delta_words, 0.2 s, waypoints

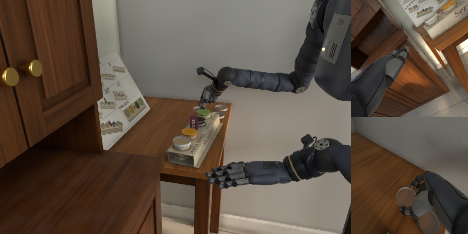R 110 473 1194, -40 92 1, 3 0 100, 34, tips 15 13 124, 15 81 125, 7 44 65, -10 41 58, -21 41 52. L 175 474 582, -30 95 8, 91 31 -26, 31, tips 55 -104 74, 27 -144 97, 4 -155 100, -18 -145 97, -40 -123 85. Base. Camera 1302, 0 40 92, 100 1 0

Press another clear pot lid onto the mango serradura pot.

R up 11 close 15t501524496i502476496m500500499r500500499l500500499 L right 0 open 1t500500500i500500500m500500500r499500500l500501501 B500500500
